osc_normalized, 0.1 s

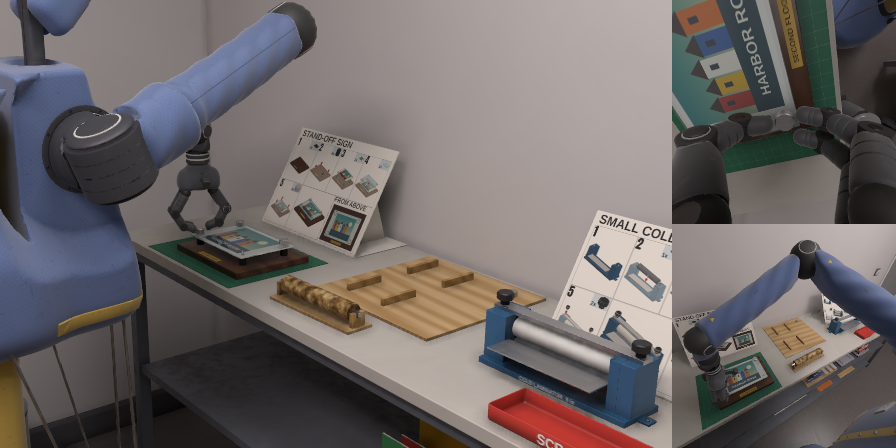R 605 300 61, 0 -1 -100, -92 38 0, 25, tips 0 -25 159, 15 23 160, -15 23 160. Camera -678 -1639 766, 64 71 -29, 74 -67 1

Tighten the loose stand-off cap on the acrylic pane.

[-0.006, 0.001, 0.002, 0.001, -0.003, 0.304, 0.67, 0.000, 0.000, 0.000, 0.000, 0.000, 0.000, 0.000, 0.000, 0.000]
